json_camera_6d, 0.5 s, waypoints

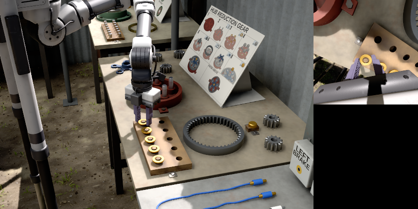R -45 51 1283, 1 87 50, 84 26 -48, 34. Base. Camera 726, -1 -87 -50
{"arm": {"position": [-0.045, 0.051, 1.283], "rotation": [0.546, -0.426, 0.722, 0.838, 0.265, -0.477], "gripper": 0.034}, "base": [0.000, 0.000, 0.000]}

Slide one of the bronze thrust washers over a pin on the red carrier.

{"arm": {"position": [-0.046, 0.032, 1.274], "rotation": [0.546, -0.427, 0.721, 0.838, 0.265, -0.477], "gripper": 0.023}, "base": [0.000, 0.000, 0.000]}
